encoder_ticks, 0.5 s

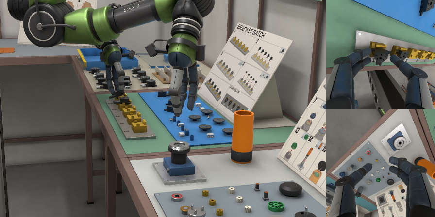R joints 29 -6 115 -42 -107 -99, 333 -441 993, 0 0 -100, 55 84 0, 38, tips 0 -28 145, 12 27 147, -12 27 147. L joints 42 -15 92 54 -110 60, 315 252 857, 11 -37 -92, 14 -91 38, 42, tips 0 30 145, 12 -29 147, -12 -29 147. Torso joints 778. Base. Camera 13 -1514 1311, 24 93 -28, 97 -25 2
2377,1975,3358,1570,831,921,38,0,-28,145,12,27,147,-12,27,147,2524,1880,3097,2667,799,2733,42,0,30,145,12,-29,147,-12,-29,147,778,0,0,2048

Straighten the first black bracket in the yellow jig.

2377,1975,3358,1570,832,921,38,0,-28,146,12,27,147,-12,27,147,2524,1880,3098,2667,799,2733,10,0,19,144,12,-17,145,-12,-19,145,778,0,0,2048
